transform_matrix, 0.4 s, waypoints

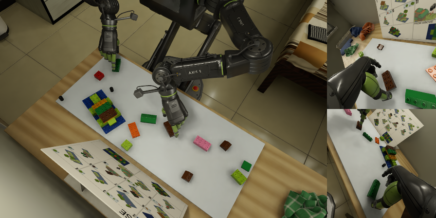R 369 -67 60, 1 1 -100, 86 52 1, 56, tips 15 -2 124, 15 95 125, 6 44 74, -10 40 66, -22 39 59. L 487 317 60, 0 1 -100, -46 -89 -1, 56, tips 15 2 124, 15 -95 125, 6 -44 74, -10 -40 66, -21 -39 60. Base. Camera 808 480 877, -39 -25 -89, -58 81 3
right matrix: -0.518 0.855 0.009 0.369 0.855 0.518 0.006 -0.067 0.000 0.011 -1.000 0.060; gripper: 0.056; thumb: 0.015 -0.002 0.124; index: 0.015 0.095 0.125; middle: 0.006 0.044 0.074; ring: -0.010 0.040 0.066; little: -0.022 0.039 0.059
left matrix: 0.887 -0.462 0.001 0.487 -0.462 -0.887 0.007 0.317 -0.003 -0.007 -1.000 0.060; gripper: 0.056; thumb: 0.015 0.002 0.124; index: 0.015 -0.095 0.125; middle: 0.006 -0.044 0.074; ring: -0.010 -0.040 0.066; little: -0.021 -0.039 0.060
base: 0.000 0.000 0.000

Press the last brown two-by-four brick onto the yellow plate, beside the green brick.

right matrix: -0.517 0.856 0.009 0.370 0.856 0.517 0.006 -0.067 0.000 0.011 -1.000 0.060; index: 0.014 0.095 0.125; little: -0.021 0.039 0.059
left matrix: 0.887 -0.462 0.001 0.488 -0.462 -0.887 0.007 0.317 -0.002 -0.006 -1.000 0.035; gripper: 0.046; thumb: 0.015 -0.006 0.124; index: 0.015 -0.089 0.125; little: -0.021 -0.039 0.059
